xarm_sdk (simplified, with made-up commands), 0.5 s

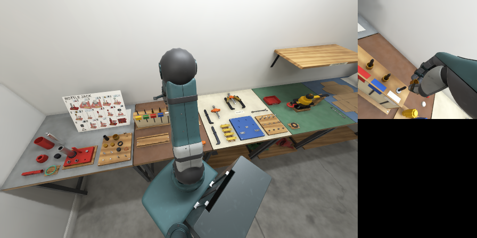R 518 -283 237, 0 0 -100, 84 -55 0, 11, tips 15 34 124, 21 59 125, 4 60 125. Base. Head -46 52. Camera -7 119 866, 43 -44 -79, -72 -70 0
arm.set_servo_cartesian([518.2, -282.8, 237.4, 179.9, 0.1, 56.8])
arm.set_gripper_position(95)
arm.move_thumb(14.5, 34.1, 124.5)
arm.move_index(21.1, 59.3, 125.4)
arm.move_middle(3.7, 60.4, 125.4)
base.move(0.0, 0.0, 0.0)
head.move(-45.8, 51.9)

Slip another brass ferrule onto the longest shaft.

arm.set_servo_cartesian([517.9, -282.0, 211.5, 180.1, 0.1, 56.7])
arm.set_gripper_position(0)
arm.move_thumb(14.7, 40.8, 122.5)
arm.move_index(20.8, 55.2, 124.1)
arm.move_middle(3.9, 59.0, 124.6)
base.move(0.1, 0.0, 0.0)
head.move(-45.7, 52.0)
